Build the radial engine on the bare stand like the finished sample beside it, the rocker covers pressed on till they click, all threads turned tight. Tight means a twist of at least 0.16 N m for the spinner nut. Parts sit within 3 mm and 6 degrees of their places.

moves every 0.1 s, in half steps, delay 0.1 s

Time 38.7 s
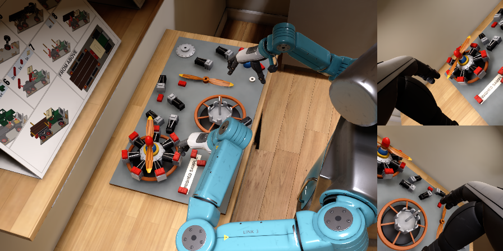C554 R528783501500600500411500545096t515488623i521606624m504606625e608778493 L489779420500600500589500455096t515512623i521394624m504394625e487743340

hold
R494512491500506500500t500506501i500494501m500494500
R487530478500516500500t500511501i500489501m500488500
R474552461500530500500t500511501i500488501m500488500
R465572447500540500500t500512500i500488500m500488500
R460584436500546500500t500512500i500489500m500488500
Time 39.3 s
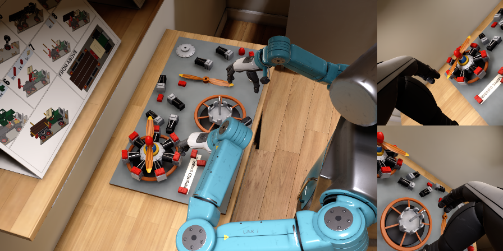C554 R523793493500600500421500561077t515501624i521592626m504593625e604783485 L489779420500600500589500455096t515512623i521394624m504394625e487743340

R458590432500550500500t500512500i500489500m500488500
R458590432502550501500t500512500i500489500m500488500
R457588434502550501500t500507500i500496500m500498500
R458588435500548500500t502525496i500485498m500493499
R458588435500548500500t500501500i500497500m500497500
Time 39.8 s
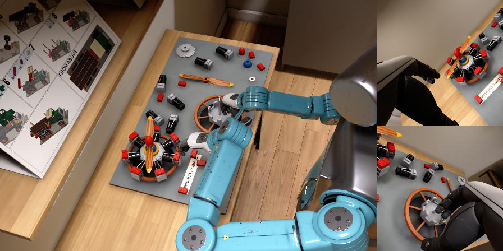C554 R512817476500600499456501590045t515519624i521577625m504580625e592791462 L489779420500600500589500455096t515512623i521394624m504394625e487743340

R458588435502550501500t500508499i500492499m500494499e441496425
R457586434502550501500t499491501i500504500m500499500e433482446
R466578445500540500500e436474468
R477562463500528500500i500505501e453476483
R489540482499516502500e473486493
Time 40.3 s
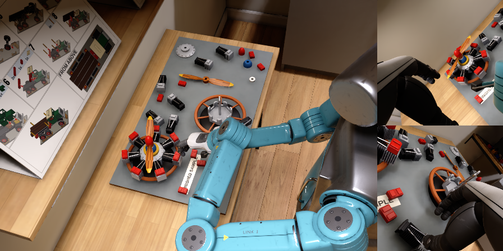C554 R502838461500600500492500600043t515518624i521576625m504576625e576787449 L489779420500600500589500455096t515512623i521394624m504394625e487743340

hold
R500504500
hold
hold
R500520500e498496506
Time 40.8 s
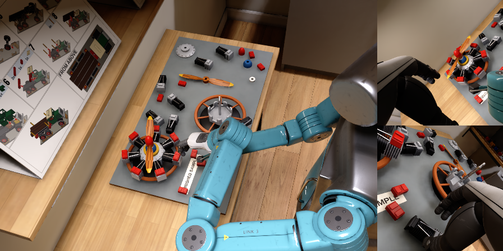C554 R502840460500600500495500600044t515517624i521577626m504576625e575786449 L489779420500600500589500455096t515512623i521394624m504394625e487743340

R502540501e493494510
R502546501e491492513
R502540501t500503500i500496499m500498500e489492512
R500528500t500505500i500494499m500496500e491494509
R500516500500500500500t500505500i500494500e492496507
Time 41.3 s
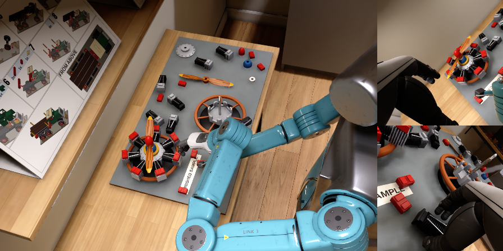C554 R502850460500600500495500600039t515520624i521573625m504574625e573784451 L489779420500600500589500455096t515512623i521394624m504394625e487743340

Rt500504500m500496500
R500502500t500503500i500496500m500496500
Rt500503500i500495500m500496500
Rt500503500i500495500m500496500
Rt500499500i500501500m500496500
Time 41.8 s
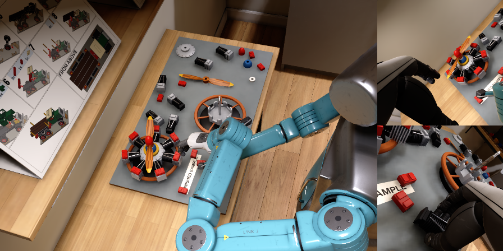C554 R502850460500600500495500600030t515523624i521568626m504569625e573784452 L489779420500600500589500455096t515512623i521394624m504394625e487743340

R500500500t500501500i500499500m500501500
Rt501508498i500494498m500499499
Rt501517496i500489497m500497498
Rt502520495i499487496m500494498
R499484502
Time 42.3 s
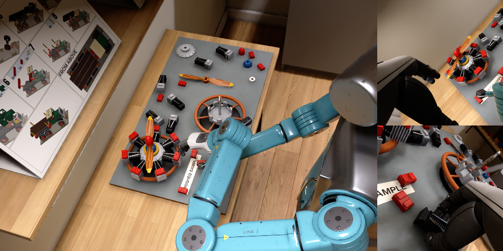C554 R502850460500600500495500600027t515525624i521567625m504568624e573784452 L489779420500600500589500455096t515512623i521394624m504394625e487743340

R500456503e503496527
R502426511500494500500e509496549
R503400527500484500500
R503388547500470500500
R504390565501460498500
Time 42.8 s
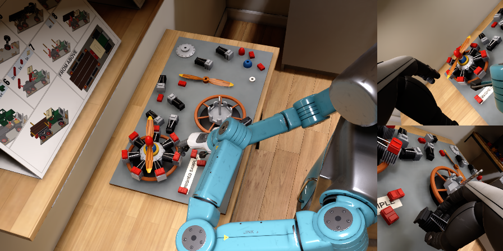C554 R502833464499600500487500599027t515525624i521567625m504568625e575784460 L489779420500600500589500455096t515512623i521394624m504394625e487743340

R505400581501450498500
R506410594500442500500
R506424606500436500500
R506438614498430499500
R507456619498426499500
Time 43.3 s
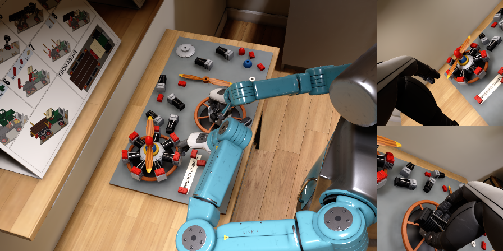C554 R504808491500600500435500576027t515525624i521567625m504567625e590774491 L489779420500600500589500455096t515512623i521394624m504394625e487743340

R509476623500422500500
R509506623500424500500
R507540616499430502500
R505574598499442502500
R504602570500460503500
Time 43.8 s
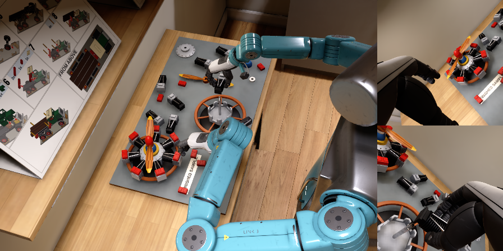C554 R506813521500600500402500522027t515525624i521567625m504568625e600762505 L489779420500600500589500455096t515512623i521394624m504394625e487743340

R503610540502476501500
R503596517
R502564504500496500500
R501532498
hold
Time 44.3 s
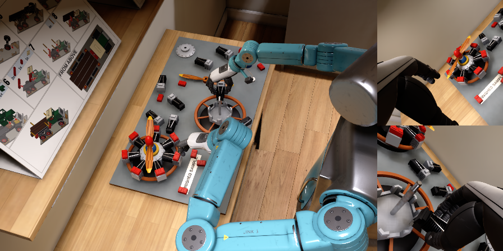C554 R506832526499600500401499510027t515525624i521567625m504567625e595766501 L489779420500600500589500455096t515512623i521394624m504394625e487743340

hold
Rt501518495
R500500500501500498500
R501504498505500496500
R500506497508500496500
R500510497505500496500
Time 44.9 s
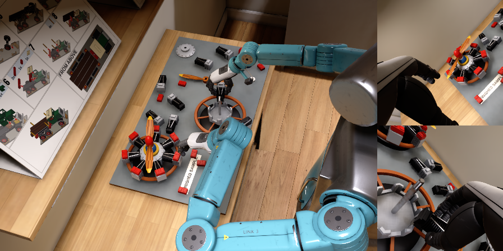C554 R506833526500600501401500510027t515525624i521567625m504568625e595767500 L489779420500600500589500455096t515512623i521394624m504394625e487743340

R498512499
R500512500503500500500
R501512498
R501512498506500499500
R500512500
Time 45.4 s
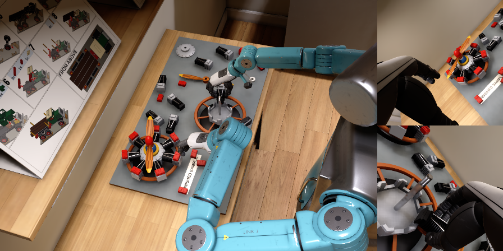C554 R506836526502600505401501510027t515525624i521567625m504568625e594768499 L489779420500600500589500455096t515512623i521394624m504394625e487743340

R500512500503500500500
R500512500
R500512500
R500512500498500499500
R500510500497500500500
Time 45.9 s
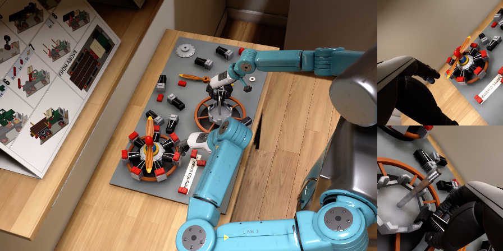C554 R506839526502600507401502511027t515525624i521567625m504568625e593769498 L489779420500600500589500455096t515512623i521394624m504394625e487743340

hold
hold
R500498500t501516496i500488497
Rt500507499i500495499m500498500
R500498500t500499500i500501500m500501500
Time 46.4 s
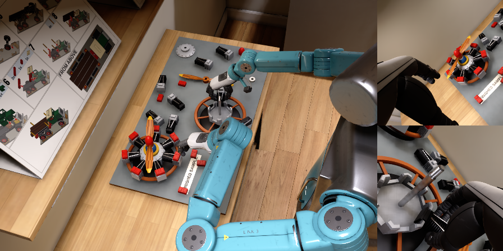C554 R506840526502600506401502511027t515525624i521567625m504568625e593769498 L489779420500600500589500455096t515512623i521394624m504394625e487743340

Rt500499500m500501500
R500498500t500499500i500502500m500502500
R500496500t500498500i500502500m500502500
R500488500t500497500i500503500m500503500
R500478500
